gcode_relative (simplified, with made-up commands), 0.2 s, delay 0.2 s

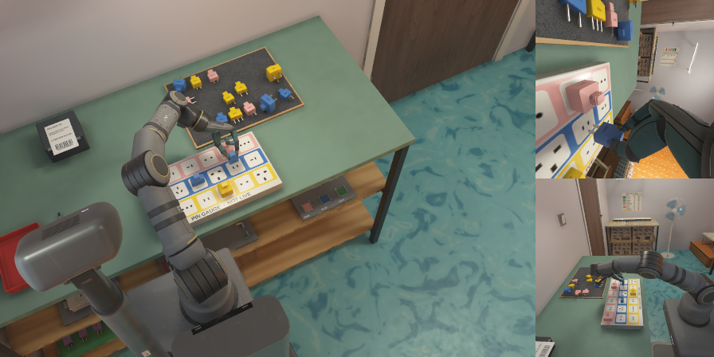R 418 -225 101, -72 -1 -70, 2 -100 0, 6, tips 14 25 104, 13 50 105, 5 37 52. Base. Camera -441 36 1415, 48 -20 -85, -43 -90 -3

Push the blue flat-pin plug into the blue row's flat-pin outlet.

G91 G1 X-0.4 Y-1.2 Z-3.8 A0.2 B-0.5 C0.5 S0.0
